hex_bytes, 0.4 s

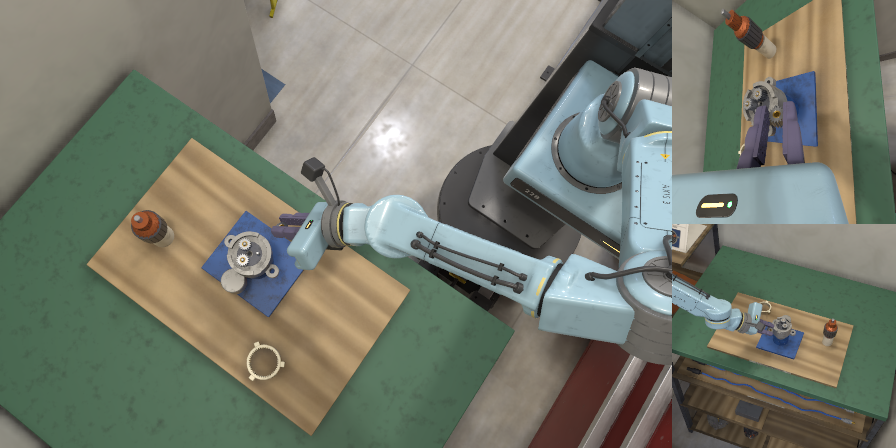R -77 829 207, -83 53 16, 41 40 82, 16. Base. Camera 975, 0 97 24, 100 0 0

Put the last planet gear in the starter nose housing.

8556FD8809C091B50BFE9800800800
